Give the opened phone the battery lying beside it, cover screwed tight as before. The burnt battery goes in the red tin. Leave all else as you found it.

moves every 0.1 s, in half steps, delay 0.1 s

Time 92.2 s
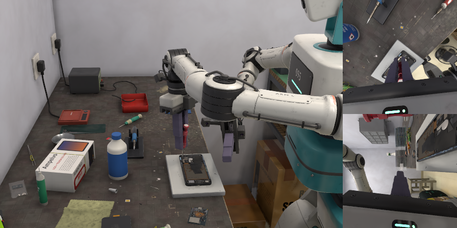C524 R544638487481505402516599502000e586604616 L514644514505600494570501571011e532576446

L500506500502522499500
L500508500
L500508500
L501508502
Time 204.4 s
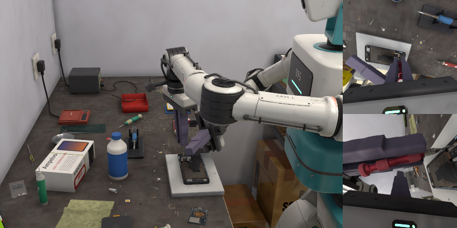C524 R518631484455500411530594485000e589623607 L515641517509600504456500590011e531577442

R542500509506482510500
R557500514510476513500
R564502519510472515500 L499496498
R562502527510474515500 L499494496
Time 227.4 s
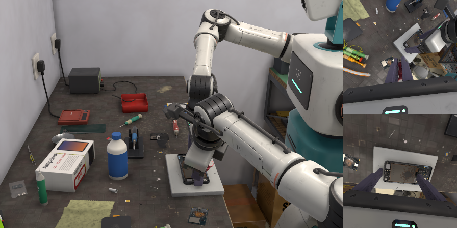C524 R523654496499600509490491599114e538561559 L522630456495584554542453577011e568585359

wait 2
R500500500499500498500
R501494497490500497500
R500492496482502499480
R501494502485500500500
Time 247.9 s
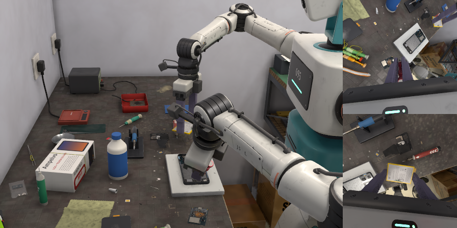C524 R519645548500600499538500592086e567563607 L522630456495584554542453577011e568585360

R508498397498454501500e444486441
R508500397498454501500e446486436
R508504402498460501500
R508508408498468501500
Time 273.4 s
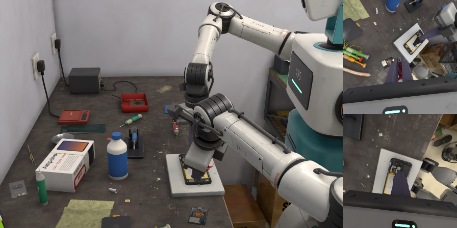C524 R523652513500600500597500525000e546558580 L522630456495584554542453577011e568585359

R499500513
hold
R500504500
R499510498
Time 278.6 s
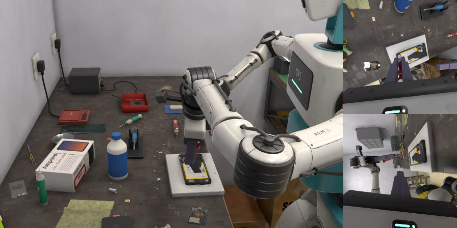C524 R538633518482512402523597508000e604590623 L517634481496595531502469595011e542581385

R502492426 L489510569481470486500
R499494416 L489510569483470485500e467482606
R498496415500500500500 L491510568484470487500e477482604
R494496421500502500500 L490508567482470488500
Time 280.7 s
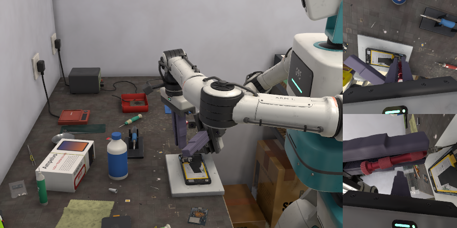C524 R516631482452500412530594484000e588626605 L513642515509599505455500589011e531578440

hold
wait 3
L500502500
hold
L500502500
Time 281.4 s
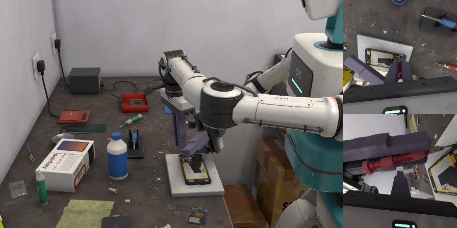C524 R516631482452500412530594484000e588626605 L513643515509599505455500590011e531578440

hold
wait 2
L500502500
hold
hold
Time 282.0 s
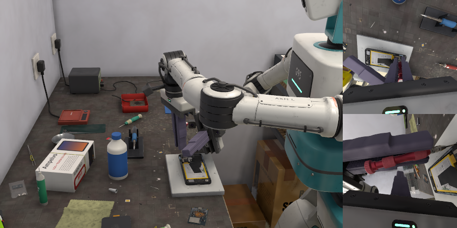C524 R516631482452500412530594484000e588626605 L513644514509599505455500590011e531578440

hold
hold
L500502500
hold
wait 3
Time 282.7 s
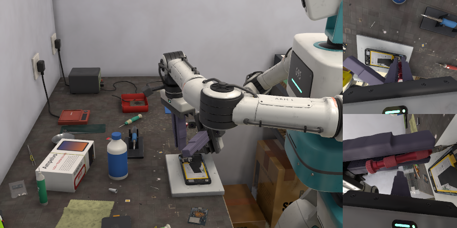C524 R516631482452500412530594484000e588626605 L513644514509599505455500590011e531579440

hold
R509500501501498502500
R519500505501494504500
R533502508504490505500
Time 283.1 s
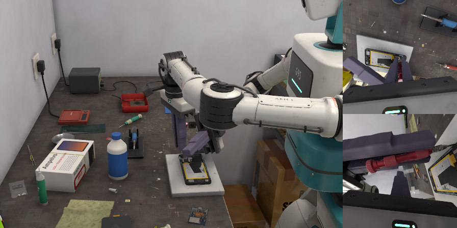C524 R516631482453500412530594484000e588625605 L513644514509599505455500590011e531579440

R544504512505486507500
R551504514506482509500
R555504514506482509500
R555506514506482509500
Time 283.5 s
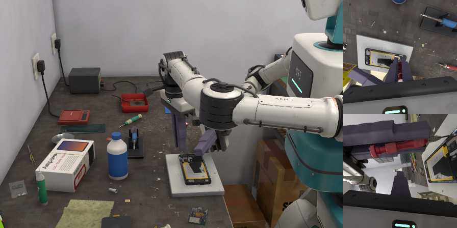C524 R526631485462501408526596491000e590619610 L513644515509599505455500590011e531579440

R553508513506482509500
R550512512506484509500
R546514512506486509500
R537518511505488507500
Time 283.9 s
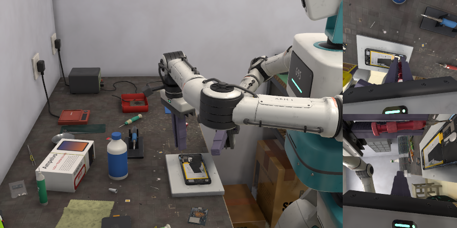C524 R537633488474503404520598498000e594612615 L513644514509599505455500590011e531579440

R527520508504490505500
R514520503
R504514500
hold
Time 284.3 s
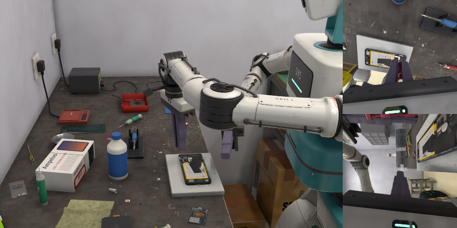C524 R544637490480505402516599502000e595611616 L513644514509599505455500590011e531579440

hold
hold
L500502500
hold
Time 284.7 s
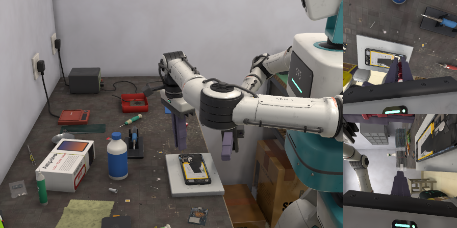C524 R544638489480505402517599502000e595611616 L513644514509599505455500590011e531579440

L500504500
hold
hold
hold
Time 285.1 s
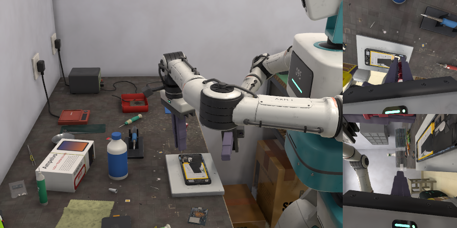C524 R544638489480505402517599502000e595611616 L513644514509599505455500590011e531579440

hold
L501502502500542500500
Re500502500 L499502503499584498500e505496528
L499502503499596498500
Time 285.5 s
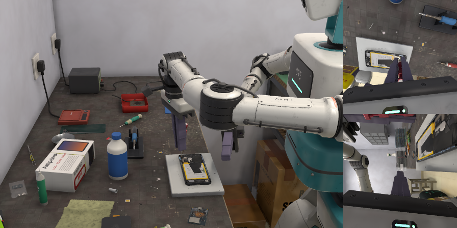C524 R544638489480505402517599502000e595611616 L513644515509599504468500595011e531579441

L499502503500598500500
L499502503501600502500
L501502502502600499500e506492519
L501502502502598499500
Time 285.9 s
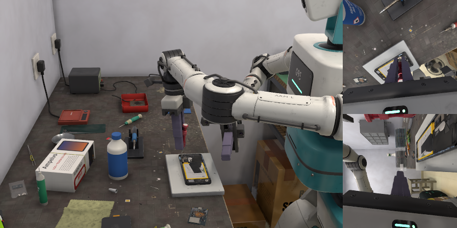C524 R544638489480505402517599502000e595611616 L513644515510599495541500591011e533579448

L501502502500592500500
L501502502500558500500
hold
hold
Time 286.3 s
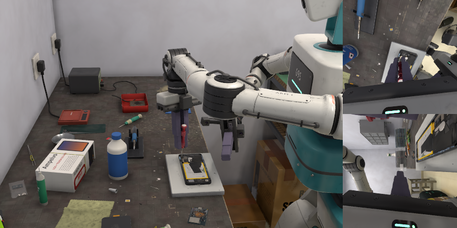C524 R544638489480505402517599502000e595611616 L514644516505599491586500550011e534578451

hold
hold
L500500500
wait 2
L500498500
L500496500
L499496498
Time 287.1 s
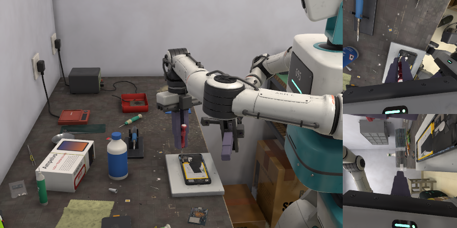C524 R544638489480505402517599502000e595611616 L514644516506599491587500550011e533578451

L499496498500492500500
L499494498500452500500
L499492498500408500500e496498489
L499494498500390500500e494498481
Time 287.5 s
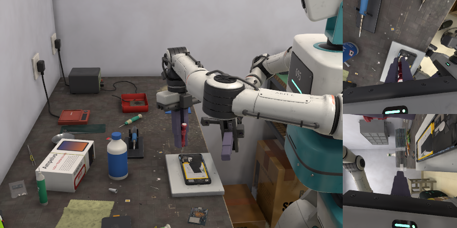C524 R544638489480505402517599502000e595611616 L514643515507599492578500563011e533578450

L499496498500388500500
L499498498500388500500e492498471
L499498498498388501500
L501498497498386501500
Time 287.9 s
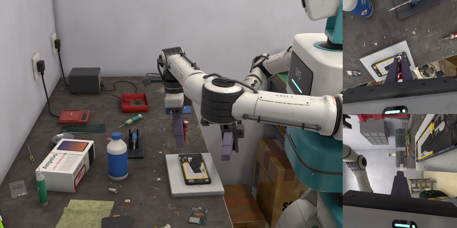C524 R544638489480505402517599502000e595611616 L513642515511599500503500600011e532577444

L503498497500386500500e494494464
L501498497500386500500
R500500500 L502498499500386500500
L504498499500388500500e498488479
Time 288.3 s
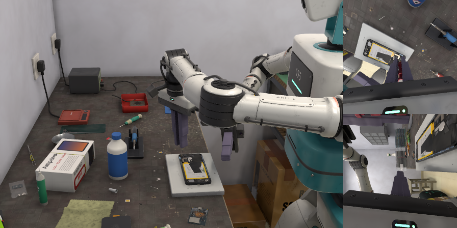C524 R544638489480505402517599502000e595611616 L514642514507599508425500566011e530576437

L502498499500388500500
L503500501499386498500
L503500501499386498500
L503498501500386500500e502480506
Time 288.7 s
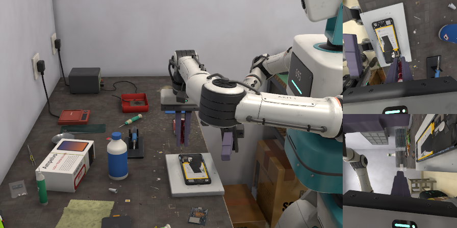C524 R544638489480505402517599502000e595611616 L514641514499599510401500486011e530574434

L503498501500386500500
L503500503500386500500
L501502504500386500500e506484526
L499500503500386500500
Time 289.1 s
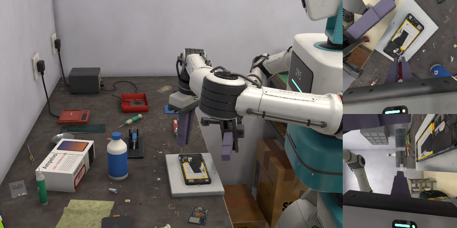C524 R544638489480505402517599502000e595611616 L515641515491599505448500415011e531571437

L499500503500386500500
L499500503500386500500
L499500503501386502500e508494529
L499502503501388502500
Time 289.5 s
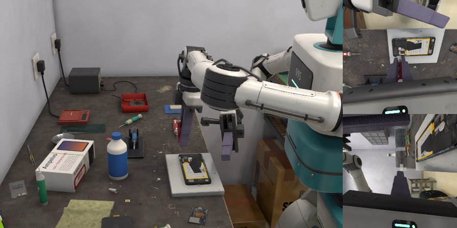C524 R544638489480505402517599502000e595611616 L515641515491599496532500405011e532569444

L498502501501388502500
L498504501500386500500e507502523
L496504501500394500500
L498504501501436502500
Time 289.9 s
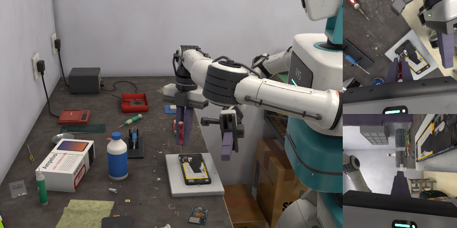C524 R544638489480505402517599502000e595611616 L514642516497599490593500464011e534569450

hold
L500500500500498500500
hold
L500500500500500500500
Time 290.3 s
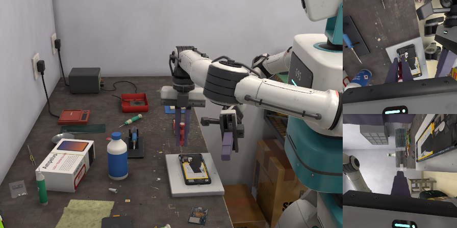C524 R544638489480505402517599502000e595611616 L514642516499599489600500492011e534570451

hold
hold
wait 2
L500504500
L500508500
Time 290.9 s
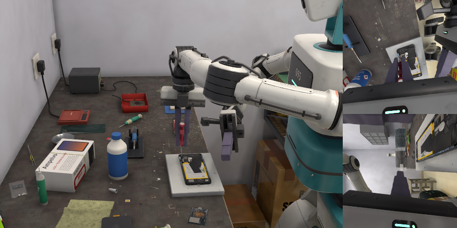C524 R544638489480505402517599502000e595611616 L514643516499599489600500492011e534570450

L500510500
L500510500
hold
hold
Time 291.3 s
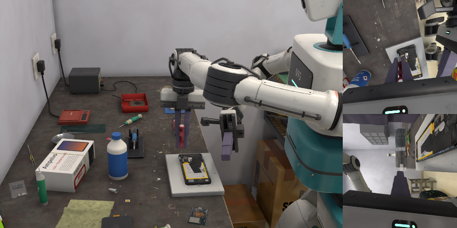C524 R544638489480505402517599502000e595611616 L514644516499599489600500492011e534571451

L502498499
L502494499
L500492500
hold
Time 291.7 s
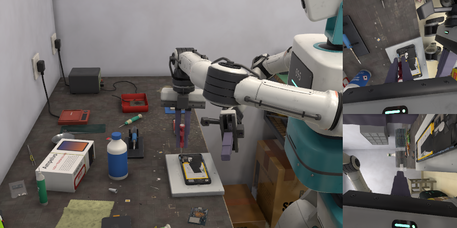C524 R544638489480505402517599502000e595611616 L514643516499599489600500492011e534570450

L501500502
L501504502
L500508500
L500508500
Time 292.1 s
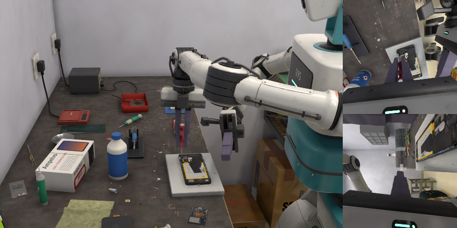C524 R544638489480505402517599502000e595611616 L514644516499599489600500492011e534570451

L500506500
hold
hold
L502504499500548500500e498496494
L502504499500596500500
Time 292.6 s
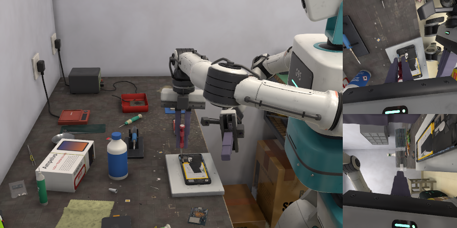C524 R544638489480505402517599502000e595611616 L514644516498599489599500487011e534571451

L504504499499612498500
L504504499499614498500e494498474
L503504497499614498500
L501504497499614498500
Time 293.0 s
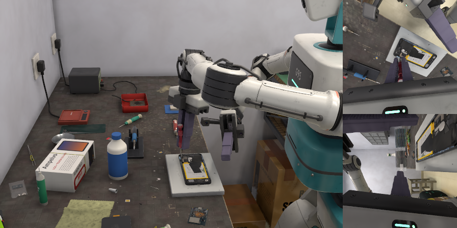C524 R544638489480505402517599502000e595611616 L515644515491599494556500417011e533570446

L501504497499616498500e492504471
L501504497499616498500
L500504496499614498500
L499504496500614500500e494512470
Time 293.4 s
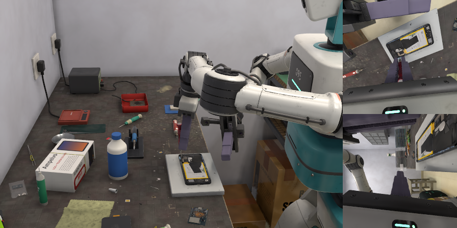C524 R544638489480505402517599502000e595611616 L515644515490599503472500404011e531571440

L499504496500616500500
L499504496500616500500
L497504499497614499500e499512492
L497504499497614499500
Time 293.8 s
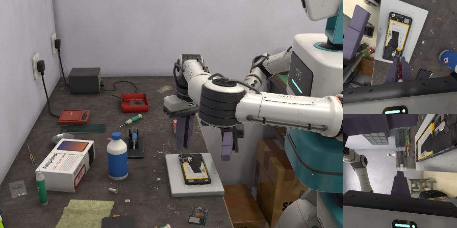C524 R544638489480505402517599502000e595611616 L515644514496599510408500461011e530574434

L497504499500614500500
L497504499500614500500e501510508
L498504501500614500500
L498504501500616500500
